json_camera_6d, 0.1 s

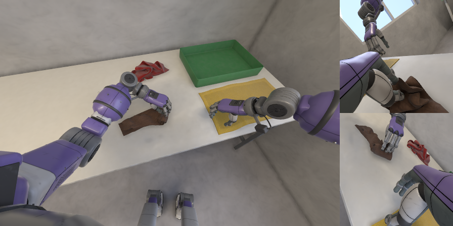R 217 29 528, 0 53 85, -76 -55 34, 51, tips 15 14 124, 21 80 125, 4 80 125, -12 80 121. L -22 2 598, 34 59 74, -89 -5 45, 3, tips 15 -33 124, 22 -51 126, 3 -50 127, -13 -48 122. Base. Head 5 58. Camera 564, 0 -53 -85
{"right": {"position": [0.217, 0.029, 0.528], "rotation": [-0.644, 0.649, -0.403, -0.765, -0.546, 0.342], "gripper": 0.051, "thumb": [0.015, 0.014, 0.124], "index": [0.021, 0.080, 0.125], "middle": [0.004, 0.080, 0.125], "ring": [-0.012, 0.080, 0.121]}, "left": {"position": [-0.022, 0.002, 0.598], "rotation": [-0.302, 0.809, -0.504, -0.891, -0.052, 0.452], "gripper": 0.003, "thumb": [0.015, -0.033, 0.124], "index": [0.022, -0.051, 0.126], "middle": [0.003, -0.050, 0.127], "ring": [-0.013, -0.048, 0.122]}, "base": [0.000, 0.000, 0.000], "head": [0.088, 1.012]}

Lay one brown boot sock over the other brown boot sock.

{"right": {"position": [0.217, 0.029, 0.528], "rotation": [-0.644, 0.649, -0.404, -0.765, -0.546, 0.342], "gripper": 0.051, "thumb": [0.015, 0.014, 0.124], "index": [0.021, 0.080, 0.125], "middle": [0.004, 0.079, 0.125], "ring": [-0.012, 0.079, 0.121]}, "left": {"position": [-0.034, -0.002, 0.598], "rotation": [-0.260, 0.820, -0.510, -0.851, 0.054, 0.522], "gripper": 0.000, "thumb": [0.021, -0.076, 0.101], "index": [0.018, -0.025, 0.112], "middle": [0.006, -0.035, 0.118], "ring": [-0.013, -0.047, 0.122]}, "base": [0.000, 0.000, 0.000], "head": [0.089, 1.011]}
